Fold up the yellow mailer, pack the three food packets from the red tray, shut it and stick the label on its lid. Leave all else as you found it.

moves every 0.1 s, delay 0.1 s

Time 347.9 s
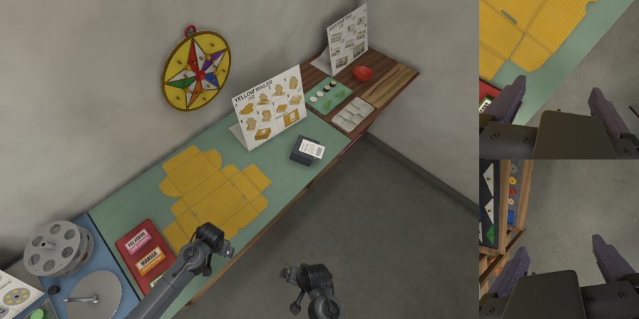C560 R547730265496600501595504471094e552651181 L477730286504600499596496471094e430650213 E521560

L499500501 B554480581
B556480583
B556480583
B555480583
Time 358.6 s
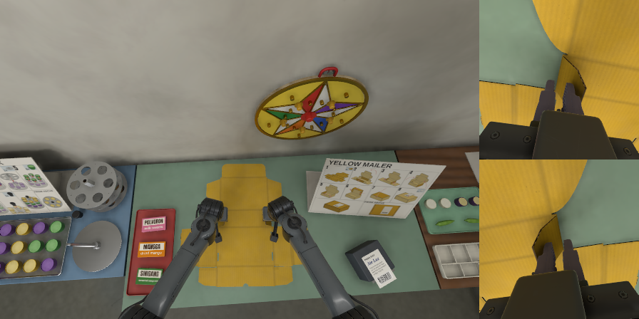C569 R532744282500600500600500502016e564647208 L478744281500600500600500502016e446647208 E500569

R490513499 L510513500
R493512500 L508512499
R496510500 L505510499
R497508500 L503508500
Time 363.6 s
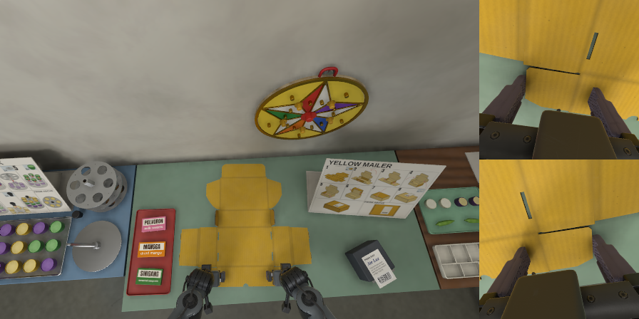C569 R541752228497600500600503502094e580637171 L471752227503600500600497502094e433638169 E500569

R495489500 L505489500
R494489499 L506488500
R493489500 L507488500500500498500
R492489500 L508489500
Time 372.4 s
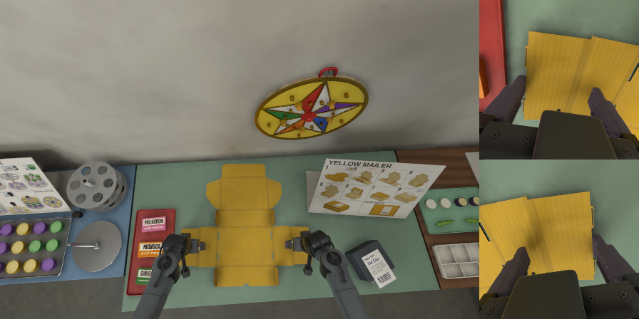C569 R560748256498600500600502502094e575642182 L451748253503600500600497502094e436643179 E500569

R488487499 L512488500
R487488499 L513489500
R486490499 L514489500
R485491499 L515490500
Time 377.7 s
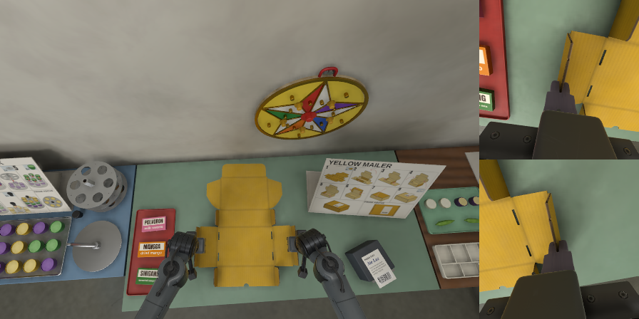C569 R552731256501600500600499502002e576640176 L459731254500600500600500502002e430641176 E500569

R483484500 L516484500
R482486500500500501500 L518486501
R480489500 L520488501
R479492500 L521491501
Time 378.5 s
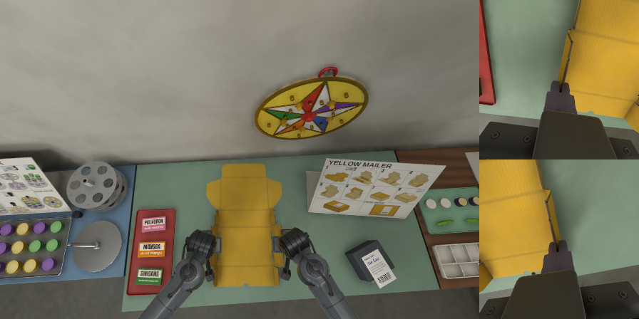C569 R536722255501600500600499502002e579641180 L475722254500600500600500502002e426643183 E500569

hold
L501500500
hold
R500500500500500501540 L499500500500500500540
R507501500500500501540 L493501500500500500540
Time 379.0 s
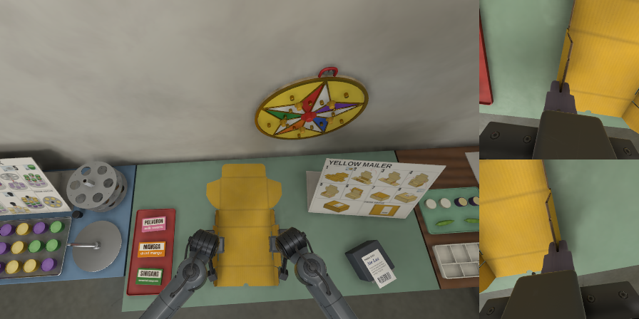C569 R536722255501600500600499502002e578641180 L476722254500600500600500502002e426643183 E500569

R514502500500500501540 L486502500500500499540
R517504500500500500540 L483504500500500499540
R517505500500500500540 L483505499500500500540
R517506501500500500540 L484507499500500500540
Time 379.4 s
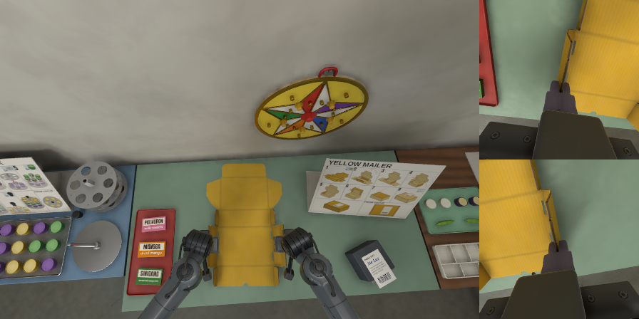C569 R541723255500600500600500502009e577640177 L470723254500600500600500502010e427642180 E500569

R515504499500499500524 L484505499501500500525
R513488497500494500500 L484489496502500500500
R507474493500487500500 L486475492506500500504
R494479487500479500500 L497482482513500500500
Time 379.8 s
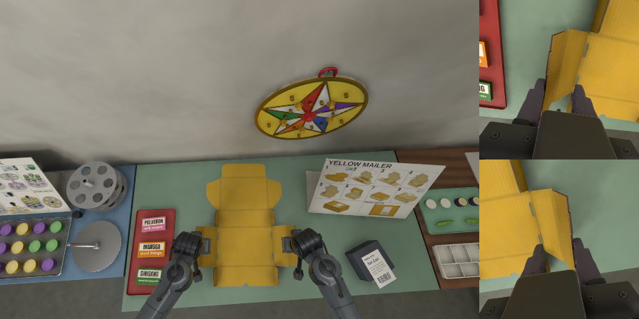C569 R548722255500600500600500506042e576639174 L464723253500600501600500502042e426640175 E500569

R482492483500472500486 L510496471519500500493e443482499
R476500483500469500500 L515503466522500500500e457486503
R475502484500468500496 L515505465523499500497
R475504483500468500500 L515505465522499501500
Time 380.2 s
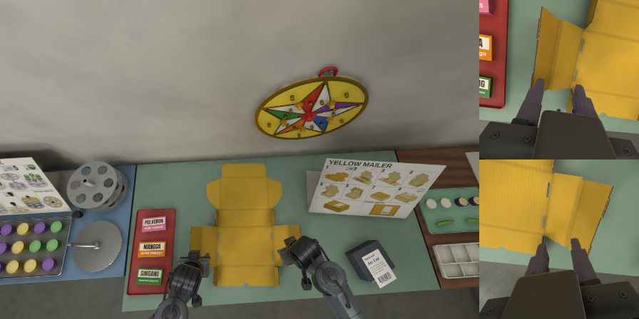C569 R542717249500600500590500544035e584637173 L466719243500596527600499502043e407633172 E500569

R476506484500468500500 L515505465522500501497
R476508487499469500500 L516504467523500501500
R476510489499469500497 L516504467523500501500
R477512489500468501500 L515510469521500500500
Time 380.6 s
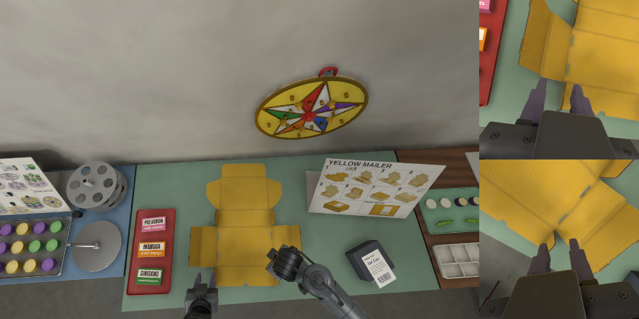C569 R529720241501600500554500584028e594638187 L473721225498579561600500502037e415630161 E500569

R478513490500468501500 L513518475517500500500
R477513491500469500500 L509528487511500500500
R478512492500471500500 L503534497504500500497
R487507496499482500500 L500523501
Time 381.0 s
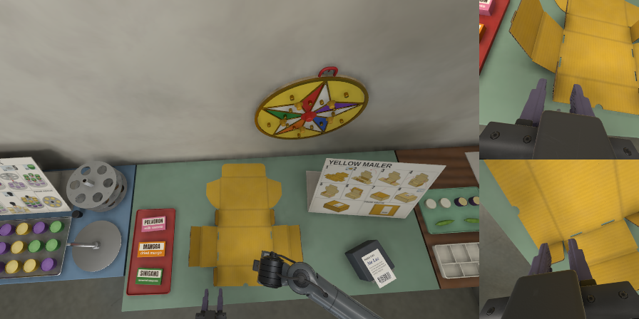C569 R520726236501600501508499600028e595641202 L478730217498564577600500502037e430633161 E500569

L499509500499500500497
hold
R500500499 L500500500500500500497
L500500501500500500497
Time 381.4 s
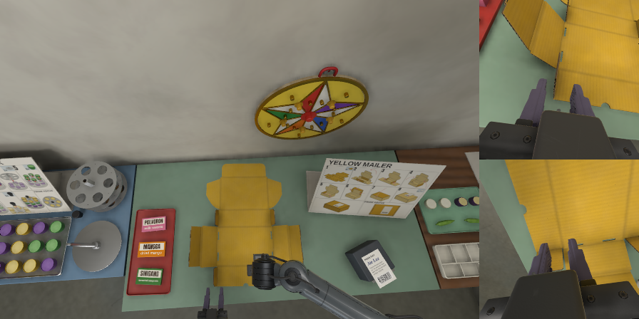C569 R518727236501600500498500600028e594641202 L478734217498564577600500502037e431634162 E500569

L500500500
L500500500500500500497
hold
L500500500
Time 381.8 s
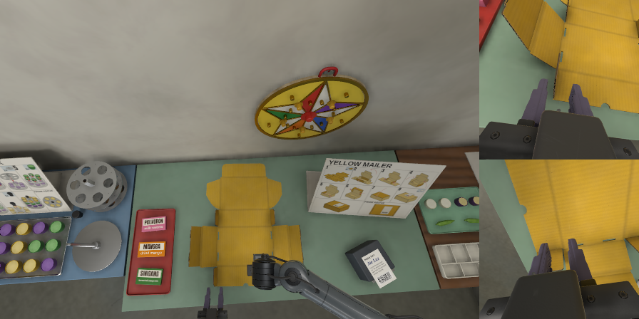C569 R518727236501600500498500600028e594641202 L478734217498564577600500503034e431634162 E500569

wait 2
L500505506500501500496
L500509511
L499511514
L499511513
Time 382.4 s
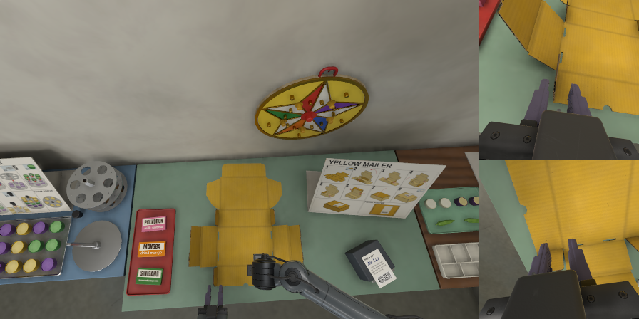C569 R518727236501600500498500600028e594641202 L478737220499564577600500502030e432636164 E500569

L500511513e505507513
L500510512
L500506508
hold
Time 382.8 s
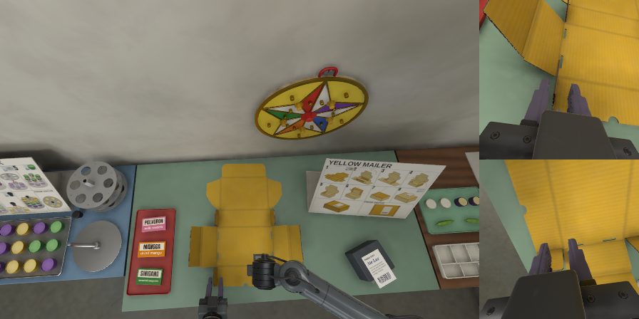C569 R518727236501600500498500600028e594641202 L478742226499564577600500502030e434638169 E500569

L500500500
L500500500500500500470
hold
hold
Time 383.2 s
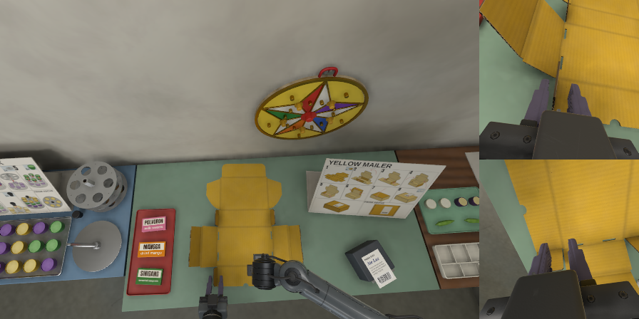C569 R518727236501600500498500600028e594641202 L478742226499564577600500502030e434638169 E500569

hold
hold
hold
hold
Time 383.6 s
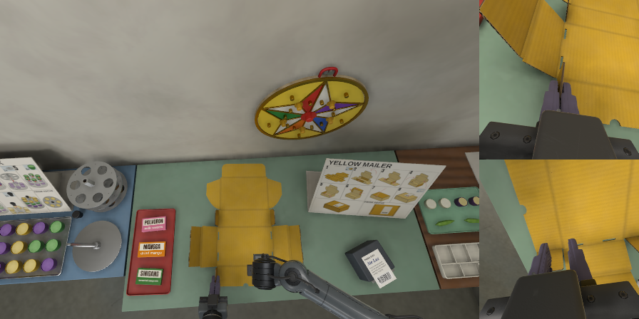C569 R518727236501600500498500600028e594641202 L478742226499564577600500502006e434638169 E500569

hold
L499499501499500500500
L499498504492500500500
L500496507485500500500
L500495509482500500500
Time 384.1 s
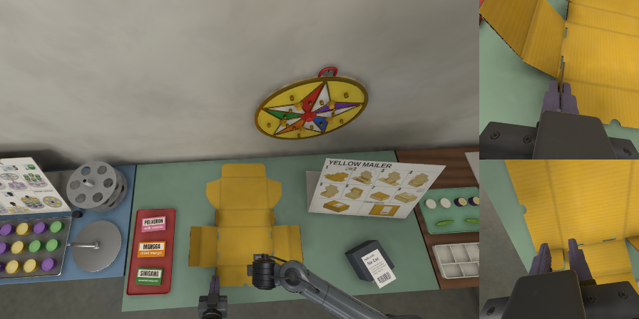C569 R518727236501600500498500600028e594641202 L477741227499570571600500502006e428637168 E500569

L500495509481500500500
L501496509481500499500
L500497509481500499500
L500498510481500500500
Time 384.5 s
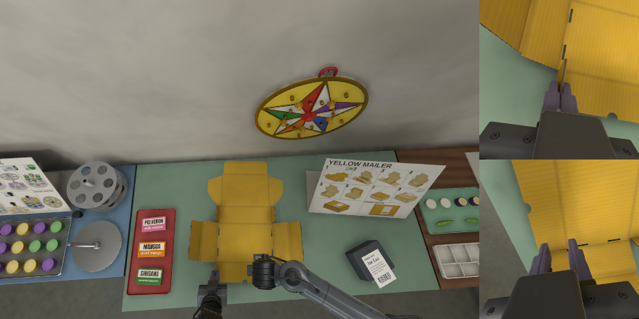C569 R518727236500600500498500600028e594641202 L478740230499586551600500502003e422637169 E500569

L500498510482500500500
L500499510482499499500
L499500510481499499500
L499501510480500500500
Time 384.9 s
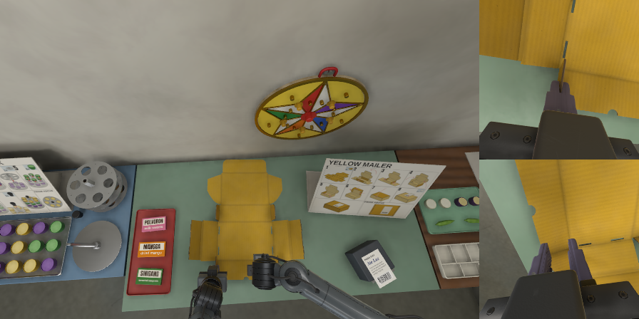C569 R518727236501600500498500600028e594641202 L478738235500597523600499502002e421639174 E500569

L500502510480500500500
L500504510480499500500
L500506510481499500500
L500508510482499500500
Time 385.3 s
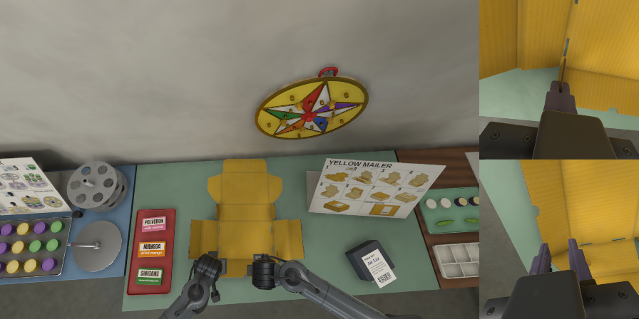C569 R517727236501600500498500600028e594641202 L477738239501600493600500501002e433642179 E500569

L499511510482499500500
R500500500 L499513508482499500500
L499512507482499501500
L500514505482500501500
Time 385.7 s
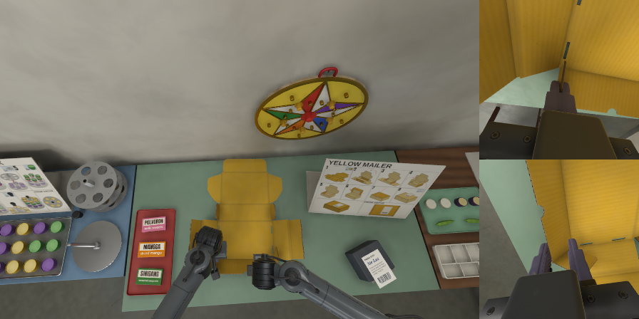C569 R517727236501600500498500600028e594641202 L477739243501595468600499502003e444645187 E500569

L499515502482500500500
L499516499482499500500
R500501497 L500516497483500500500
R500509497 L500513493489500501500
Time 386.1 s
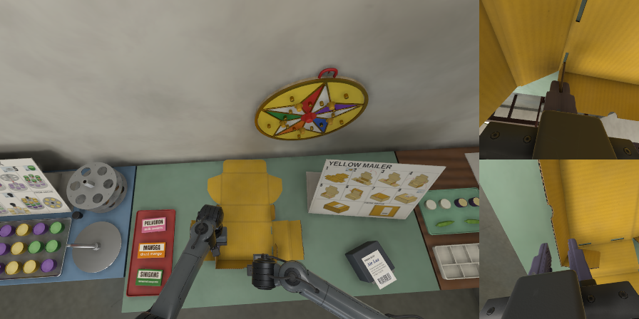C569 R517727236501600500498500600028e594641202 L477741249502582443600499502003e453646207 E500569

R500517498
R500520498
R500520498
R500520500e497501513 L500507492501500500500
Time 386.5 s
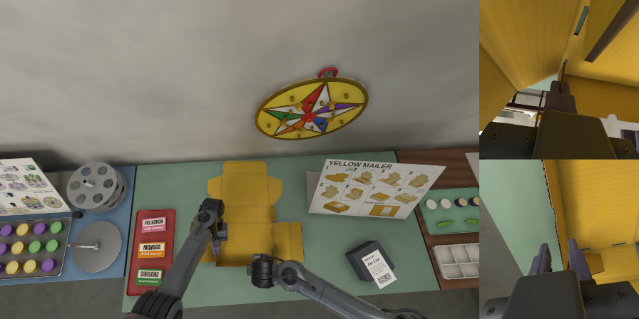C569 R517734236501600500498500600028e592642206 L477742249501576435600500502002e455646215 E500569

R500519499
R500512499
hold
hold
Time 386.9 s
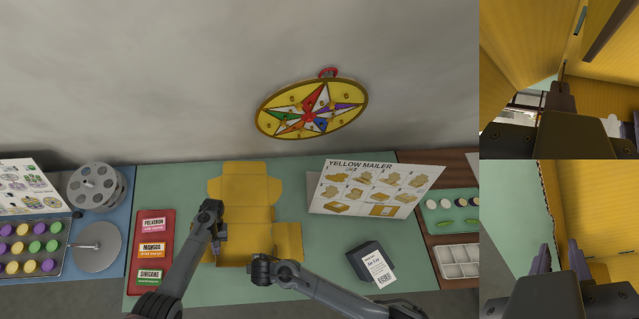C569 R517741236501600500498500600028e591642209 L477742249501576435600500502002e454646215 E500569

R501500498500500501472
hold
R500500498500500500500
hold
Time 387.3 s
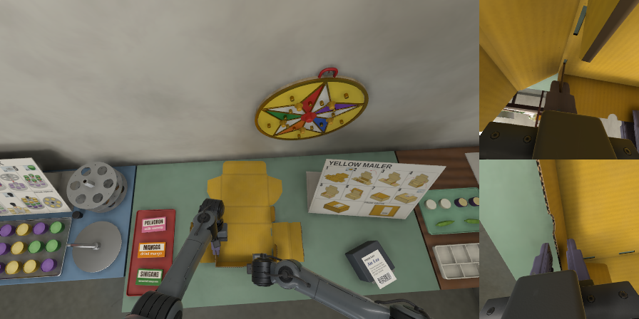C569 R517741236500600500498500600010e591642209 L477742249501576435600500502002e454646215 E500569

hold
hold
L501506496
hold
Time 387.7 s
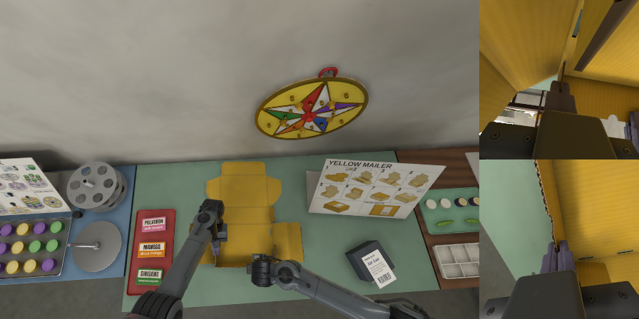C569 R517741236500600501498499600005e591642210 L477743248501576435600500502002e455645216 E500569

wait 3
R500501497
R500501496
hold
hold
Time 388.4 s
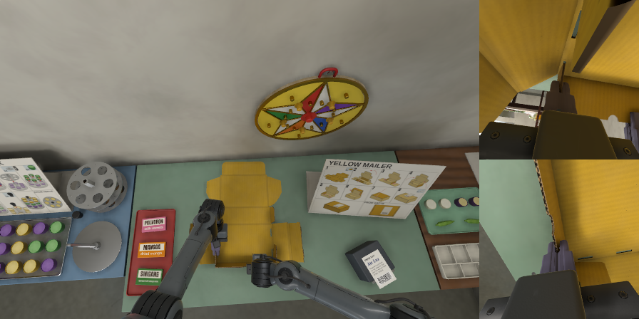C569 R517741236500600501498499600004e592642210 L477743248501576435600500501002e455646215 E500569

hold
hold
L500500499500500500500
hold
hold
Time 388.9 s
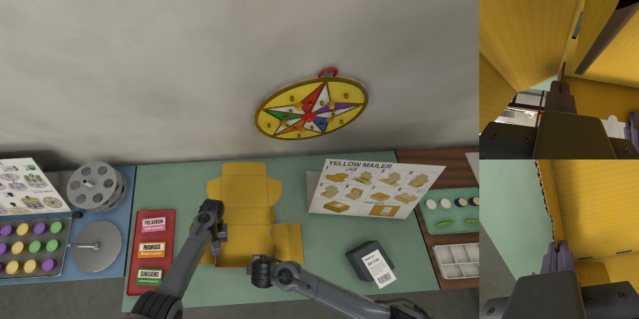C569 R517741236500600501499499600004e592642210 L477743248501576435600500501002e454646215 E500569

hold
hold
L501500500500500500520
hold
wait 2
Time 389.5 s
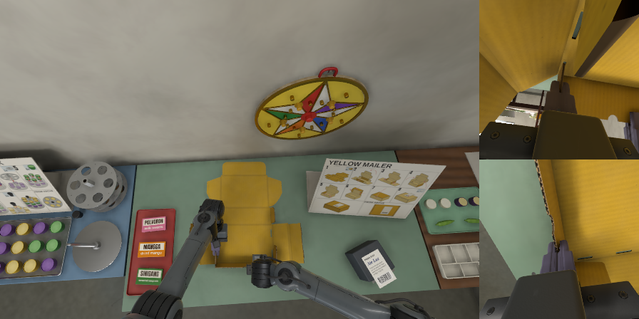C569 R517741236500600501499499600004e592642210 L477743248501576434600500501002e455645216 E500569

hold
hold
L499499501501500500507
L499492507
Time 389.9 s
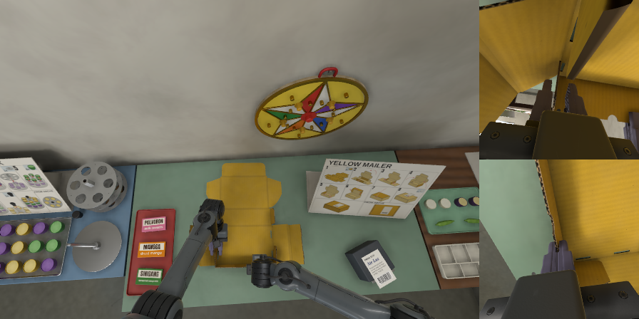C569 R517741236500600501498499600003e592642210 L477743248501576435600500501028e454646215 E500569

L500485513501500500505
L500482521502500500500
L499481528504500501500
L499480537506500501500
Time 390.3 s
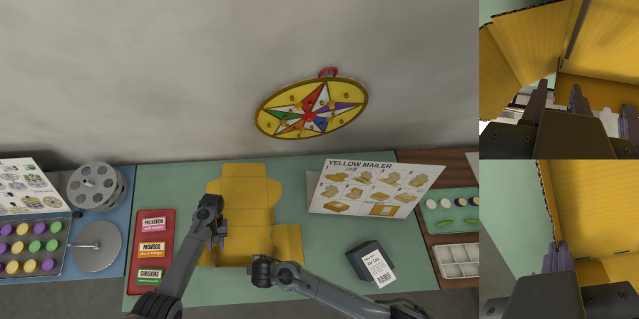C569 R517741236500600501498499600003e592642210 L477736255501578437600500501034e454645217 E500569

L500482544508500500500
L499485547509500500500
L499491547508500500500
L499504546505500500500
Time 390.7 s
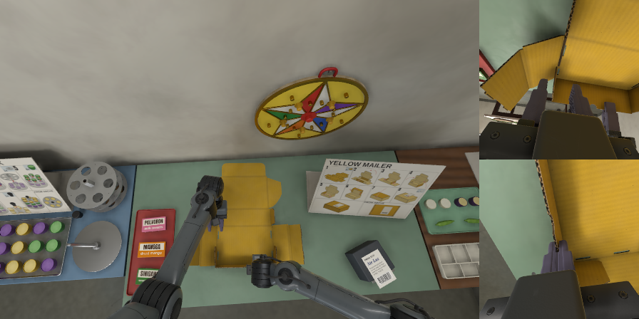C569 R517741236500600501498499600003e592642210 L476729275501585447600500502034e454644226 E500569

L500513541
L500509524
hold
hold
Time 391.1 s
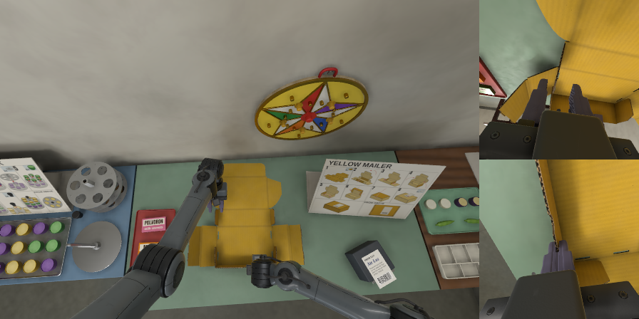C569 R517741236500600501498499600003e591642210 L476732289501586449600500501034e455638241 E500569

hold
L500510495501500500496
L500519490
L500522488
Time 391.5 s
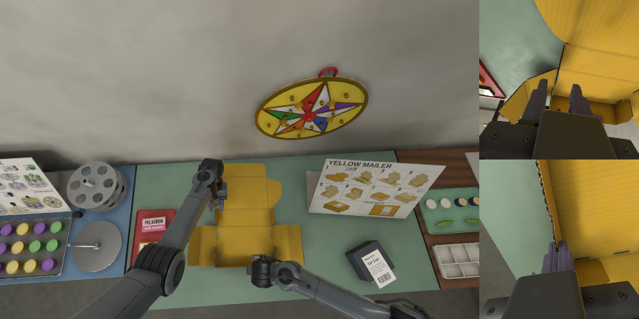C569 R517741236500600501498499600003e592642210 L476735287501587450600500501034e455638241 E500569

L500520491
L499512494
L500504497
hold
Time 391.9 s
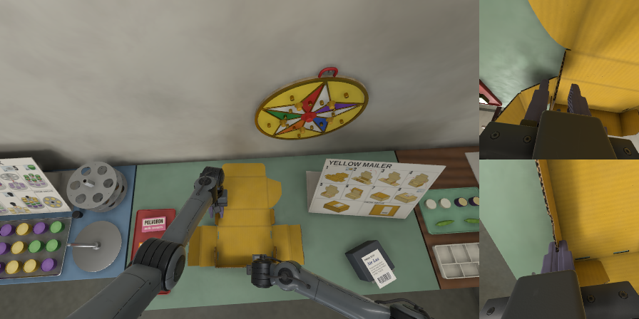C569 R517741236500600501498499600003e592642210 L476742284501587450600500501030e455637243 E500569

L500500500500500500470
hold
hold
hold
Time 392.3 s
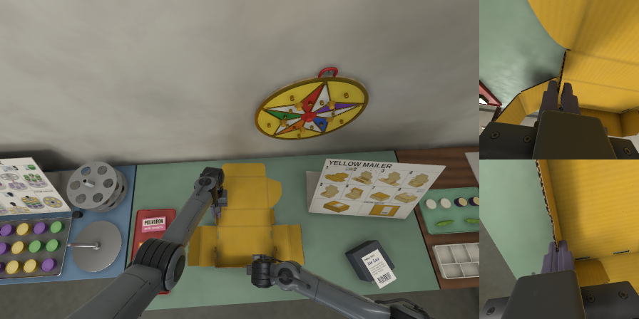C569 R517741236500600501498499600003e592642210 L476742284501587450600500501003e455637244 E500569

L499500499501500500500
L499499497506500500500
L499497495513500500500
L499497492517500501500
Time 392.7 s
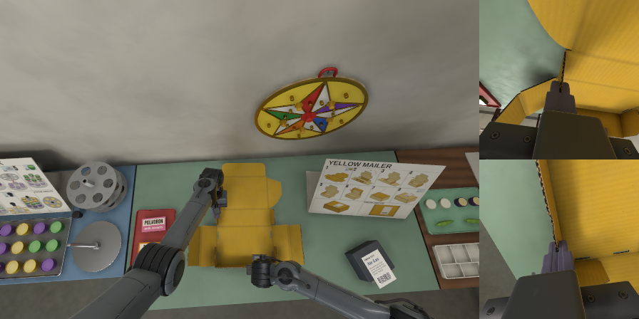C569 R517741236500600501498499600003e591642210 L476741283501590456600500501002e454642232 E500569

L500497491518500501500
L500497491519500500500
L500497490519500500500
L500498490519501500500
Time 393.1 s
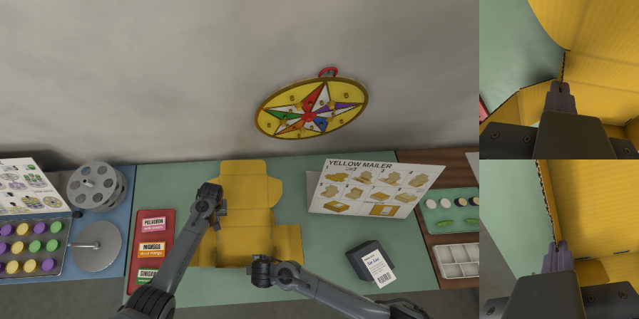C569 R517741235500600501497499600003e591642210 L476739279500598482600500502002e447647210 E500569

L500499490519501500500
L500499489519501500500
L501500488519501500500
L501502488519501500500
